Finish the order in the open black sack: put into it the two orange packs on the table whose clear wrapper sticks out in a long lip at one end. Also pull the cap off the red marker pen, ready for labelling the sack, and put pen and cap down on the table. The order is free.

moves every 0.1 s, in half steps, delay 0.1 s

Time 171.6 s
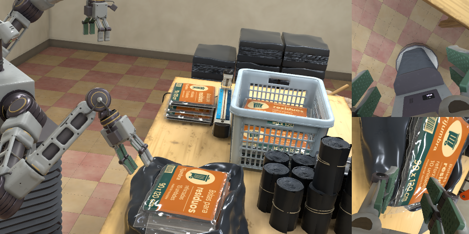C523 R486688583560579484576438481050e385711561 L430631745499600500560501420112e349613790

R489514462500496498500
R494506482500498500500
R496500494
hold
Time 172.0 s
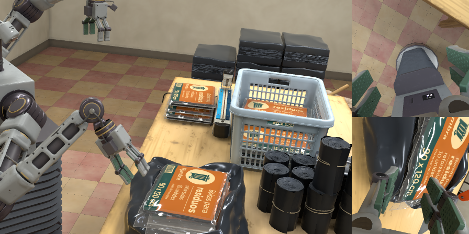C523 R485691578560578485576438483050e380714563 L430631745499600500560501420112e349613790

hold
R494510506500500502525
R490528514
R486546520500500504500
R485554522502500506500e480528514
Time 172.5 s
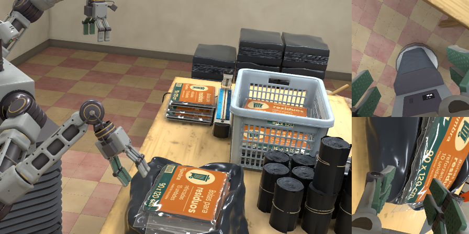C523 R484695579559579485577439483074e377715564 L430631745499600500560501420112e349613790

R487560524502500506500e489540522
R488560520502500506500e484536520
R492558516
R496554510500500504500
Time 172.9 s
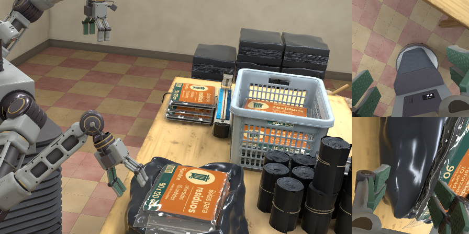C523 R482708584556582486580442482075e373722568 L430631745499600500560501420112e349613790

R500552506
R506548502e488524518
R506540498e499538526
R506530498e500530520
